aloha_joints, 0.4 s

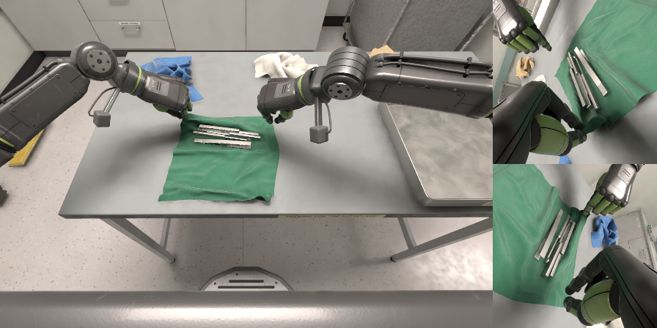R joints 88 43 -98 109 72 -41 -8, 493 -66 887, 32 -5 -95, 24 97 3, 0, tips 13 36 124, 18 53 126, 6 44 72, -10 40 64, -21 39 58. L joints 59 47 -58 92 96 -63 -71, 527 165 867, 35 -7 -93, 12 99 -3, 0, tips 15 -39 125, 17 -52 126, 6 -45 63, -10 -43 56, -22 -42 51. Torso joints 372. Base. Head 0 58. Camera 92 0 1326, 53 0 -85, 0 -100 0
[1.026, 0.827, -1.021, 1.601, 1.671, -1.095, -1.245, 0.00, 0.015, -0.039, 0.125, 0.017, -0.052, 0.126, 0.006, -0.045, 0.063, -0.010, -0.043, 0.056, -0.022, -0.042, 0.051, 1.533, 0.745, -1.705, 1.907, 1.251, -0.718, -0.147, 0.00, 0.013, 0.036, 0.124, 0.018, 0.053, 0.126, 0.006, 0.044, 0.072, -0.010, 0.040, 0.064, -0.021, 0.039, 0.058, 0.372, 0.000, 0.000, 0.000, -0.002, 1.013]

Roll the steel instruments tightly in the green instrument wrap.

[1.026, 0.827, -1.021, 1.602, 1.671, -1.095, -1.245, 0.00, 0.018, -0.070, 0.110, 0.022, -0.021, 0.110, 0.006, -0.045, 0.063, -0.010, -0.043, 0.056, -0.021, -0.041, 0.052, 1.490, 0.656, -1.659, 1.618, 1.617, -0.768, -0.376, 0.20, 0.015, 0.024, 0.124, 0.015, 0.071, 0.126, 0.007, 0.044, 0.074, -0.010, 0.040, 0.066, -0.021, 0.039, 0.059, 0.372, 0.000, 0.000, 0.000, -0.002, 1.012]
